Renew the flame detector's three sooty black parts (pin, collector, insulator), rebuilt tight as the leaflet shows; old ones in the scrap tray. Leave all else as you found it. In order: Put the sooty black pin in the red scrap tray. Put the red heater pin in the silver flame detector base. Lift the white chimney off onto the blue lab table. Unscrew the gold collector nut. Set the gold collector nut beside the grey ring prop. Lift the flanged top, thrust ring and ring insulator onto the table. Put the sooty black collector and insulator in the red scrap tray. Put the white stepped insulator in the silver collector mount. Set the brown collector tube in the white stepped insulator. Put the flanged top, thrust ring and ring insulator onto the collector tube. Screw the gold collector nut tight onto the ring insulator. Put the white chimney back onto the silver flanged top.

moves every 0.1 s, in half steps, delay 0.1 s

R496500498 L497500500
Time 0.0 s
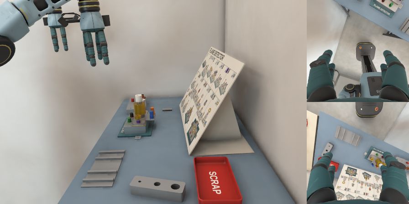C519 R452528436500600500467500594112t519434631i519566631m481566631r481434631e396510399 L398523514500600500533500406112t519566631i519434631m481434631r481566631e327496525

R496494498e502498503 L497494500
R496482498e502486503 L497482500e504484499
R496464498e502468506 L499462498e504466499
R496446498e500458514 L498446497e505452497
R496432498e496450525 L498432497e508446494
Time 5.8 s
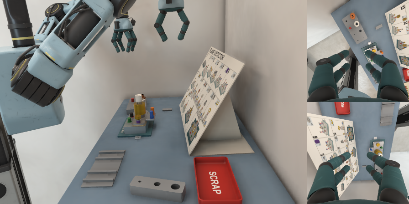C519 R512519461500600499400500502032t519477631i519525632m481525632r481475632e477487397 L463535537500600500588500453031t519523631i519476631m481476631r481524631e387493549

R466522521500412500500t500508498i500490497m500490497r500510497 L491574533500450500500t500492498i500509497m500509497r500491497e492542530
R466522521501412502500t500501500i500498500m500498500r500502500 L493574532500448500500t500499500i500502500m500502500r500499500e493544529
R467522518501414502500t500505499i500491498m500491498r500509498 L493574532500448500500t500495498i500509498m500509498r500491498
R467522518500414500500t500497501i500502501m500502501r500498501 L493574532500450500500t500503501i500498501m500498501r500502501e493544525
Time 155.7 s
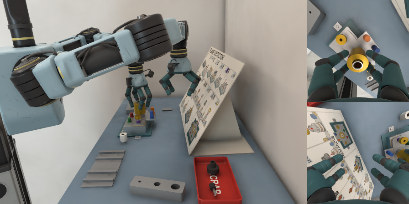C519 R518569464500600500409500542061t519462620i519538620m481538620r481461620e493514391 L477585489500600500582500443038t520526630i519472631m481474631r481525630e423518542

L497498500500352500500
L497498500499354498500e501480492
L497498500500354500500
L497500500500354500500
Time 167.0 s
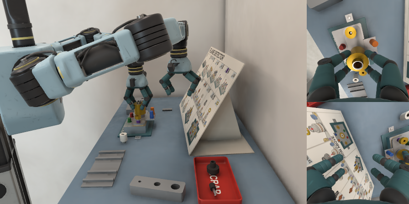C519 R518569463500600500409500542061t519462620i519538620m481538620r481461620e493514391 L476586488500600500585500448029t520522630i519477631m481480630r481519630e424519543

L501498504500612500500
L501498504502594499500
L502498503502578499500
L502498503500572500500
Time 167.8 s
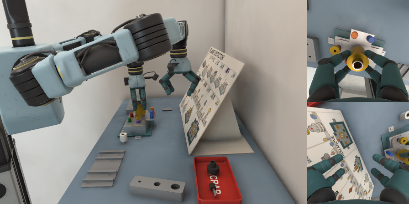C519 R517569464500600500409500542061t519462620i519538620m481538620r481461620e493514391 L476586489500600501505501400029t520522630i519477631m481481630r481520630e424522543

L503498500499548498500
hold
Li501544472m501538476r501461475
hold
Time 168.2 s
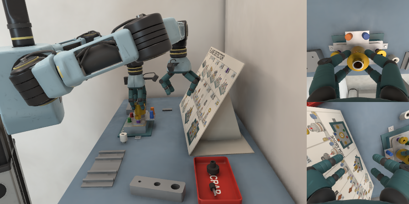C519 R517569464500600500409500542061t519462620i519538620m481538620r481461620e493514391 L476586489500600500486500401029t521522630i519477631m481482630r481519630e423523544

hold
L504498499502518499500e502492496
L504498499502534499500
L504498499502546499500
L504498499500548500500t497472487i501544472m501537476r501461475
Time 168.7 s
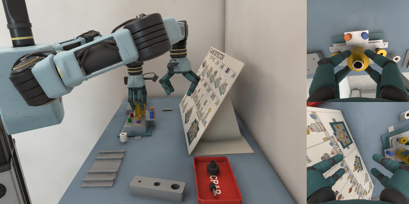C519 R517569464500600500409500542061t519462620i519538620m481538620r481461620e493514391 L476586489500600501476501403029t521522630i519477631m481482630r481519630e423522543

L503498498500536500500i501544472m501537476r501461475
Li501544472m501537476r501461475
Li501544472m502537476r501461475
Li502544472m502537476r502461475
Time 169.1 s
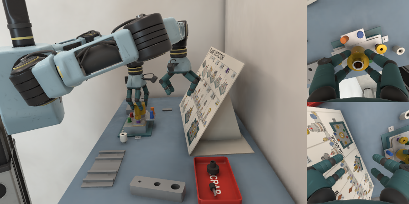C519 R517569464500600500409500542061t519462620i519538620m481538620r481461620e493514391 L476586489500600501460500408029t521522630i519477631m481483630r481519630e423522543

Li502544472m502536477r502461475
Li502544472m502536477r502461475
Lt499485495i501525490m501520491r501478491
Lt500501500i500501500m500501500r500501500
L505498497t500502500i500498500m500498500r500502500
L505498497t499504500i500496500m500496500r500504500
Lt499506500i500495500m500491500r500507500
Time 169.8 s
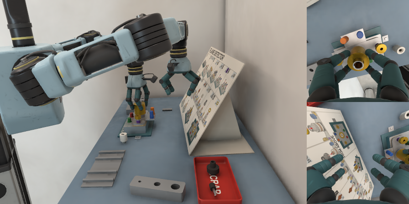C519 R517569464500600500409500542061t519462620i519538620m481538620r481461620e493514391 L476586489500600501458501409035t522525630i519474631m481479630r481523631e424522543

Lt499507501i500495500m500490500r500507500
Lt498503501i500497500m500491500r500507500
Lt498501501m500496500r500503500
L497494500
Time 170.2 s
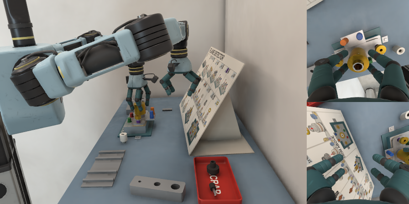C519 R518569464500600500409500542061t519462620i519538620m481538620r481461620e493514391 L477586489500600501458501409044t520530631i519470631m481469630r481531631e424522543

L497486500m500501500r500499500
L497470500
L496452498
L494440487500504500500
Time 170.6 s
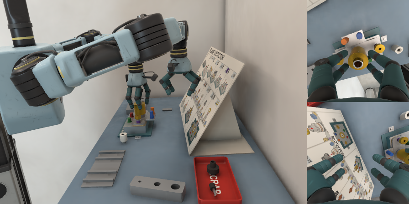C519 R518569464500600500409500542061t519462620i519538620m481538620r481461620e493514391 L477582489500600501458501409044t519530631i519470631m481470630r481530631e423521543

L487434468500510500500
L479448439500516500500
L470468411500522500500
L463496391500526500500
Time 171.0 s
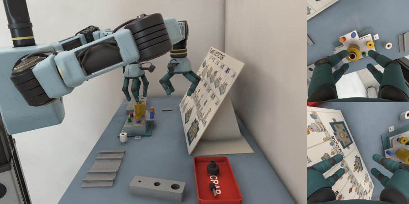C519 R518569464500600500409500542061t519462620i519538620m481538620r481461620e493514391 L474574481501600501452501413044t519530631i519470631m481470630r481530631e425517540

L461520381498528501500
L460544384498528501500
L462562390498528501500e548516435
L468574408498526501500e543526439
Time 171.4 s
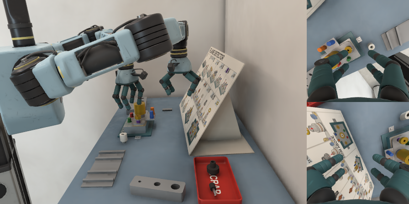C519 R518569464500600500409500542061t519462620i519538620m481538620r481461620e493514391 L468579462500600501438501421044t519530631i519470631m481470630r481530631e433518530

L474580428499524498500
L481576452497518500500
L489560474
L494540487
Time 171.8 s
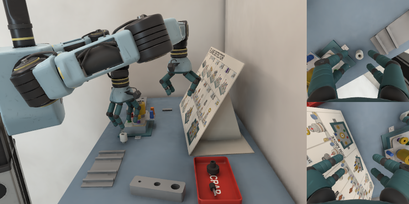C519 R518569463500600500409500542061t519462620i519538620m481538620r481461620e493514391 L465591453500600500430500429044t519530631i519470631m481470630r481530631e438523523

L495520496500502500500
hold
hold
hold
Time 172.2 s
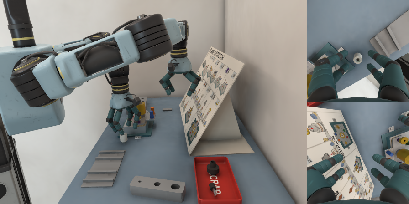C519 R518569464500600500409500542061t519462620i519538620m481538620r481461620e493514391 L465594452500600501429500429044t519530631i519470631m481470630r481530631e439524522

L500510500499500498500
L500522500
L500538500
L500544500
L498540501
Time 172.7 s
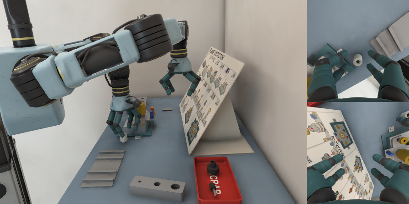C519 R518569464500600500409500542061t519462620i519538620m481538620r481461620e493514391 L465598452500600500429500429044t519530631i519470631m481470630r481530631e439526522

L497530500
L497518500
hold
hold
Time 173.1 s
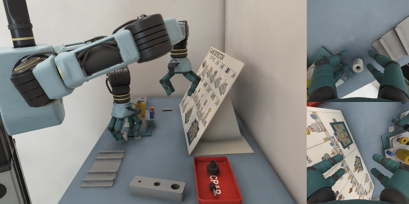C519 R518569464500600500409500542061t519462620i519538620m481538620r481461620e493514391 L465603452500600500429500429044t519530631i519470631m481470630r481530631e440528521

L498500501
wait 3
Lt500495500i500505500m500504500r500496500
hold
Lt500495500i500505500m500504500r500496500
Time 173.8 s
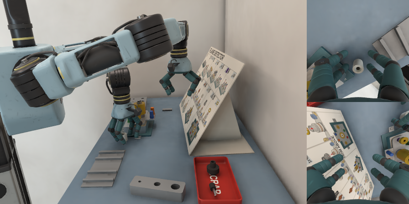C519 R518569464500600500409500542061t519462620i519538620m481538620r481461620e493514391 L465603452500600500429500429040t519528631i519472631m481471631r481528631e440528521

Lt500495500i500505500m500504500r500496500
Lt500495500i500505500m500504500r500496500
Lt500495500i500505500m500504500r500496500
Lt499495500i500505500m500504500r500496500
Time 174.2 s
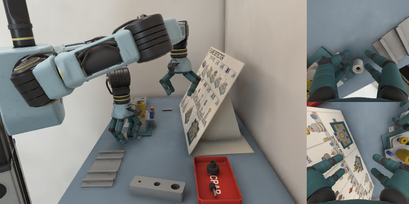C519 R518569464500600500409500542061t519462620i519538620m481538620r481461620e493514391 L465603452500600500429500429028t519522631i519478631m481476630r481524631e440528521

Lt499495500i500505500m500504500r500496500
Lt500495500i500505500r500496500
Lt500495500i500505500m500504500r500496500
Lt500495500i500505500m500499500r500501500
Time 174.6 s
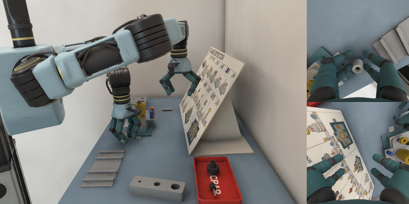C519 R518569464500600500409500542061t519462620i519538620m481538620r481461620e493514391 L465603452500600500429500429016t518515631i519483631m481479631r481520631e440528521

Lt500495500i500505500
Lt500495500i500505500m500499500
Lt500495500i500505500
Lt500495500i500505500
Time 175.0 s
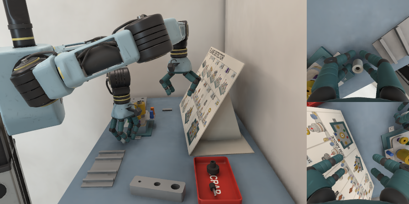C519 R518569464500600500409500542061t519462620i519538620m481538620r481461620e493514391 L465603452500600500429500429004t518509631i519489631m481479631r481521631e440528521

Lt500496500i500505500
Lt500497500i500505500
Lt500497498i500504498m500505499r500495499
Lt500498499i500504499m500504500r500496500
Lm500504500r500496500
Lt500497499i500506498m500503499r500497499
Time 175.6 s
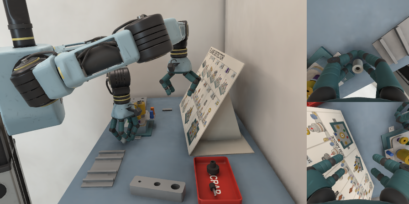C519 R518569464500600500409500542061t519462620i519538620m481538620r481461620e493514391 L465603452500600500429500429000t518506631i519493632m481480631r481520631e440528521

Lt500496498r500496498
hold
Lm500504499r500496499
Lm500504499r500497499
hold
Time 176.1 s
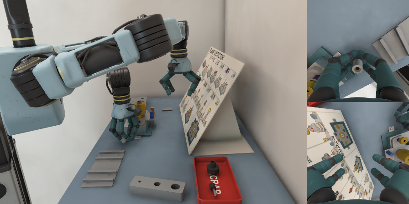C519 R518569464500600500409500542061t519462620i519538620m481538620r481461620e493514391 L465603452500600500429500429000t518506631i519493632m481480631r481519630e440528521

hold
Lt500497499
hold
Li500505497
hold
hold
hold
Li500504498
Lt500498498
hold
Lt500498499
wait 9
Lt500498499
hold
hold
hold
hold
L497494500i500503498
L498486501
L500466507500504500500
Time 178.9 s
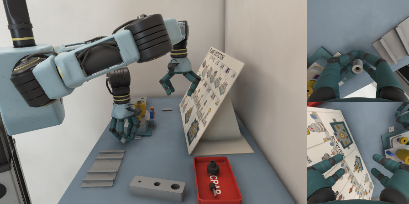C519 R518569464500600500409500542061t519462620i519538620m481538620r481461620e493514391 L465602452500600500429500429000t518506631i519493630m481480631r481520630e440528521

L505448514500510500500
L511432526500522500500
L517422539500534500500
L523418550500542500500
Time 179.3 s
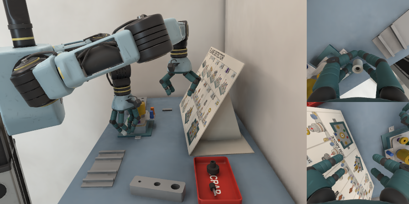C519 R518569463500600500409500542061t519462620i519538620m481538620r481461620e493514391 L467593455500600500423500437000t518506631i519493630m481480631r481520630e437524525

L526418558500546500500
L528422561500548500500
L529426565500548500500
L528430571500548500500
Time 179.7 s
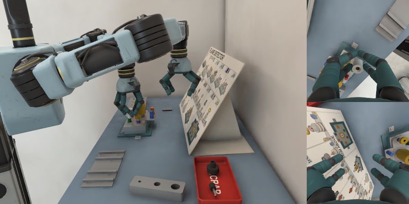C519 R518569464500600500409500542061t519462620i519538620m481538620r481461620e493514391 L472580465500600499409500459000t518506631i519493630m481480631r481520630e433520531

L527434577502548499500
L523448579502546499500
L519464580503540500500i500504499
L511484565501528502500
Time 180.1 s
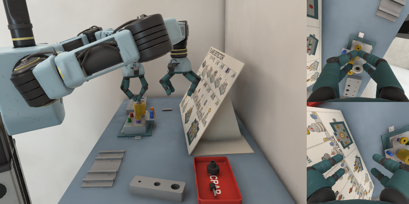C519 R518569464500600500409500542061t519462620i519538620m481538620r481461620e493514391 L476571478501600499401501484000t518506631i519493630m481480631r481520630e428518538

L505498550501518502500
L501504529
hold
L498500504502500499500
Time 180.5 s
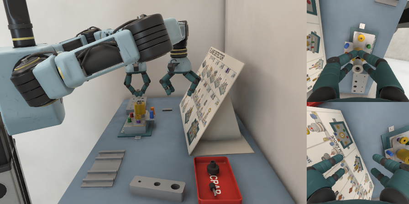C519 R518569464500600500409500542061t519462620i519538620m481538620r481461620e493514391 L477571484500600499400500492000t518506631i519493631m481480631r481520630e425519541

hold
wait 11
L497500500
L497504500
L496506498
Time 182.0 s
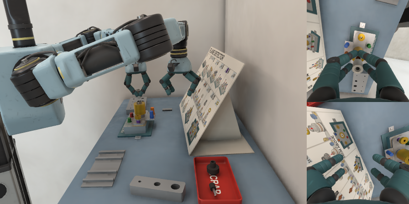C519 R518569464500600500409500542061t519462620i519538620m481538620r481461620e493514391 L477571484500600500400500491000t518506631i519493631m481480631r481520630e425519541

L498510497
L499510498
L499510498i500503498
L497512500
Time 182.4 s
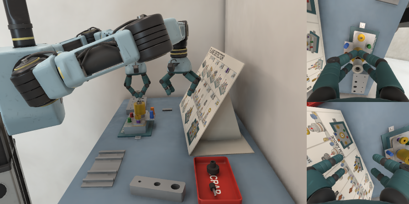C519 R518569464500600500409500542061t519462620i519538620m481538620r481461620e493514391 L477572484500600500400500491000t518506631i519493631m481480631r481520630e426520541

L497514500e500500500
L497516500
L497514500
L497512500
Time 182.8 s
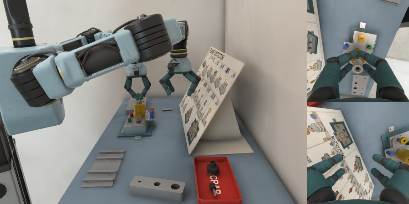C519 R518569464500600500409500542061t519462620i519538620m481538620r481461620e493514391 L477575484500600500400500491000t518506630i519493630m481480631r481520630e426520541

L497508500
hold
hold
hold
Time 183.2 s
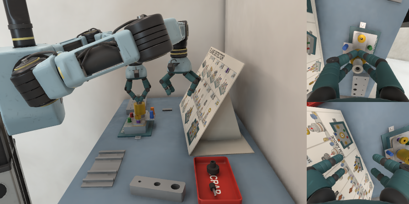C519 R518569464500600500409500542061t519462620i519538620m481538620r481461620e493514391 L477576484500600500400500491000t518506630i519493630m481480631r481520630e426520541

hold
hold
Li500504499
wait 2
Lt500500499i500502499m500503499
Lt500509501i500492501m500497500r500503500
Lt500524502i500477502m500489501r500511501
Lt500529501i500471501m500485501r500516501
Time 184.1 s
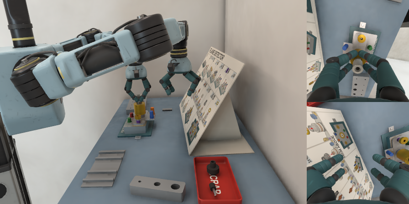C519 R518569464500600500409500542061t519462620i519538620m481538620r481461620e493514391 L477576484500600500400500491014t518516632i519486632m481477631r481523631e426520541

Lm500487500
Lr500508500
Lt500503499i500495499
hold
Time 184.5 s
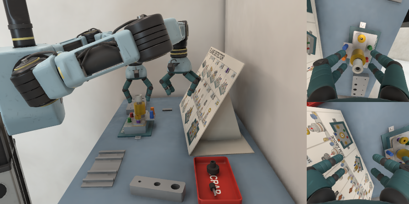C519 R518569464500600500409500542061t519462620i519538620m481538620r481461620e493514391 L477576484500600500400500491057t518537631i519463631m481464631r481536631e426520541

L497498500
L497490500t500499500
L497480500i500501500
L498464501
L495452506
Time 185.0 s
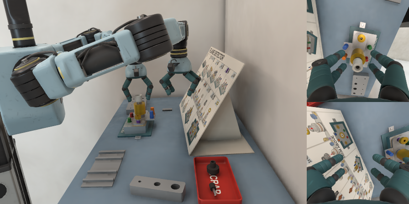C519 R518569464500600500409500542061t519462620i519538620m481538620r481461620e493514391 L477574484500600500400500491056t518536631i519464631m481464631r481536631e425519541

L487440524
L476434543
L465430566
L459432577
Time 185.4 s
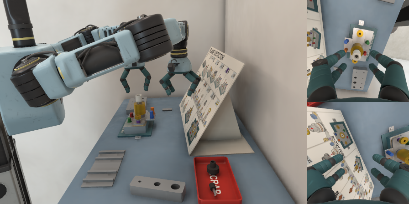C519 R518569464500600500409500542061t519462620i519538620m481538620r481461620e493514391 L474564490501600500400501491056t518536631i519464631m481464631r481536631e421516544

L458440580
L463454572
L472472554
L481488535
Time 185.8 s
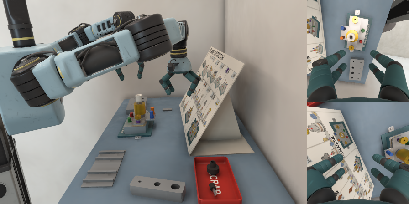C519 R517569464500600500409500542061t519462620i519538620m481538620r481461620e493514391 L469555502501600499400501492056t518536631i519464631m481464631r481536631e411515551

L489496520
hold
hold
hold
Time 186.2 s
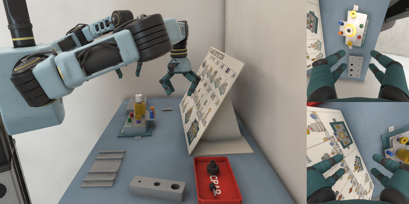C519 R518569464500600500409500542061t519462620i519538620m481538620r481461620e493514391 L468555504500600500400500492056t518536631i519464631m481464631r481536631e409515552

hold
hold
hold
hold
